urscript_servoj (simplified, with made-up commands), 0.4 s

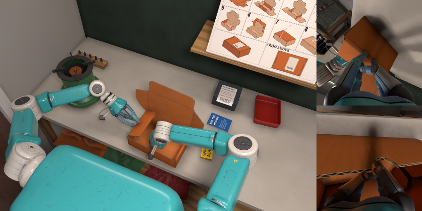R joints 82 30 -87 107 63 -64 54, 413 3 883, 25 24 -94, 66 67 35, 0, tips 0 21 111, 21 0 132, 0 25 130, -23 0 132. L joints 48 55 -49 101 113 -59 -59, 437 126 946, -7 -79 -61, 7 60 -79, 0, tips 0 -20 110, 15 0 129, 0 -28 132, -16 0 130. Torso joints 456. Base. Camera -138 -227 1945, 56 23 -80, 39 -92 1
right: servoj([1.4238, 0.5247, -1.5124, 1.8647, 1.1025, -1.1181, 0.9508])
right: rq_move(255)
right: set_thumb([0.000, 0.021, 0.111])
right: set_index([0.021, 0.000, 0.132])
right: set_middle([0.000, 0.025, 0.130])
right: set_ring([-0.023, 0.000, 0.132])
left: servoj([0.8401, 0.9534, -0.8554, 1.7567, 1.9656, -1.0261, -1.0276])
left: rq_move(255)
left: set_thumb([0.000, -0.020, 0.110])
left: set_index([0.015, 0.000, 0.129])
left: set_middle([0.000, -0.028, 0.132])
left: set_ring([-0.016, 0.000, 0.130])
set_torso([0.456])
set_base([0.000, 0.000, 0.0000])

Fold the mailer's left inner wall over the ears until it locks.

right: servoj([1.4085, 0.5187, -1.5262, 1.8464, 1.1056, -1.1083, 0.9375])
right: set_thumb([0.000, 0.022, 0.109])
right: set_index([0.026, 0.000, 0.133])
right: set_middle([0.000, 0.022, 0.130])
right: set_ring([-0.026, 0.000, 0.132])
left: servoj([0.8206, 0.9229, -0.8773, 1.7259, 1.9362, -1.0121, -1.0513])
left: set_thumb([0.000, -0.021, 0.108])
left: set_index([0.019, 0.000, 0.131])
left: set_middle([0.000, -0.023, 0.131])
left: set_ring([-0.019, 0.000, 0.131])
set_torso([0.454])
